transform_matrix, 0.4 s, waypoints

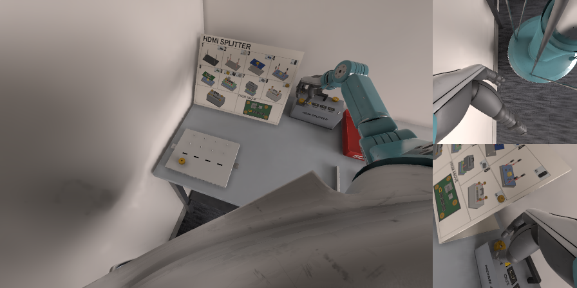R 451 -605 953, 2 0 -100, 99 -17 2, 21, tips 12 21 125, 15 69 125, 7 44 74. L -23 256 644, -71 0 -70, -70 3 71, 96, tips 15 12 123, 21 -106 124, 4 -106 125. Base. Head -26 57. Camera 93 -30 1479, 49 -23 -84, -43 -90 0
right matrix: 0.171 0.985 0.017 0.451 0.985 -0.171 0.005 -0.605 0.007 0.016 -1.000 0.953; gripper: 0.021; thumb: 0.012 0.021 0.125; index: 0.015 0.069 0.125; middle: 0.007 0.044 0.074
left matrix: -0.018 -0.703 -0.711 -0.023 -1.000 0.028 -0.002 0.256 0.022 0.710 -0.703 0.644; gripper: 0.096; thumb: 0.015 0.012 0.123; index: 0.021 -0.106 0.124; middle: 0.004 -0.106 0.125
base: 0.000 0.000 0.000
head: -0.445 1.001

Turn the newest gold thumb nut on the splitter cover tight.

right matrix: 0.172 0.985 0.020 0.436 0.985 -0.172 0.006 -0.593 0.009 0.019 -1.000 0.952; gripper: 0.015; thumb: 0.017 0.026 0.124; index: 0.015 0.068 0.125
left matrix: -0.018 -0.703 -0.711 -0.022 -1.000 0.028 -0.003 0.257 0.022 0.711 -0.703 0.644
head: -0.443 1.001
